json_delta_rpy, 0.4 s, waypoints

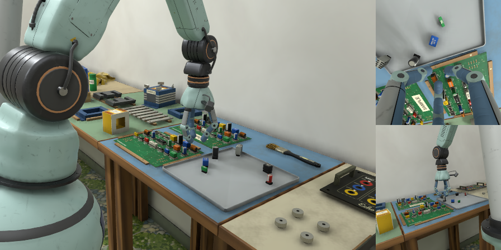R 375 140 73, 0 1 -100, -75 66 0, 27, tips 0 -22 146, 19 11 147, -19 11 147. Base. Camera -108 -641 411, 48 82 -31, 87 -49 3

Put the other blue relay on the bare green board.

{"arm": {"position": {"x": -2.4, "y": -56.5, "z": -20.8}, "rotation": {"roll": -0.5, "pitch": 0.5, "yaw": -19.3}, "thumb": {"thumb_x": 0.0, "thumb_y": -0.1, "thumb_z": 0.0}, "index": {"index_x": 0.1, "index_y": 0.1, "index_z": 0.0}, "middle": {"middle_x": 0.3, "middle_y": 0.3, "middle_z": 0.0}}, "base": {"forward": -0.7, "left": -0.1, "turn_left": 0.0}}
